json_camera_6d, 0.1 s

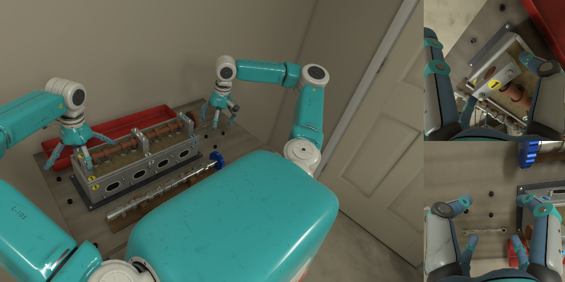R 20 -80 1022, -12 76 64, -97 -21 7, 86, tips 0 -50 124, 49 0 123, 0 49 124, -49 0 124. L -383 46 785, -13 76 64, -65 -55 53, 92, tips 0 55 123, 93 0 111, 0 -51 123, -95 0 109. Base. Camera 732, 12 -76 -64
{"right": {"position": [0.020, -0.080, 1.022], "rotation": [-0.189, 0.615, -0.766, -0.974, -0.214, 0.068], "gripper": 0.086, "thumb": [0.000, -0.050, 0.124], "index": [0.049, 0.000, 0.123], "middle": [0.000, 0.049, 0.124], "ring": [-0.049, 0.000, 0.124]}, "left": {"position": [-0.383, 0.046, 0.785], "rotation": [-0.752, 0.346, -0.561, -0.646, -0.554, 0.525], "gripper": 0.092, "thumb": [0.000, 0.055, 0.123], "index": [0.093, 0.000, 0.111], "middle": [0.000, -0.051, 0.123], "ring": [-0.095, 0.000, 0.109]}, "base": [0.000, 0.000, 0.000]}

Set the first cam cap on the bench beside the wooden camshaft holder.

{"right": {"position": [-0.005, -0.111, 0.989], "rotation": [-0.346, 0.571, -0.744, -0.930, -0.312, 0.194], "gripper": 0.095, "thumb": [0.000, -0.054, 0.123], "index": [0.054, 0.000, 0.123], "middle": [0.000, 0.054, 0.123], "ring": [-0.054, 0.000, 0.123]}, "left": {"position": [-0.383, 0.046, 0.785], "rotation": [-0.752, 0.346, -0.560, -0.646, -0.554, 0.525], "gripper": 0.088, "thumb": [0.000, 0.052, 0.123], "index": [0.096, 0.000, 0.108], "middle": [0.000, -0.049, 0.123], "ring": [-0.096, 0.000, 0.109]}, "base": [0.000, 0.000, 0.000]}
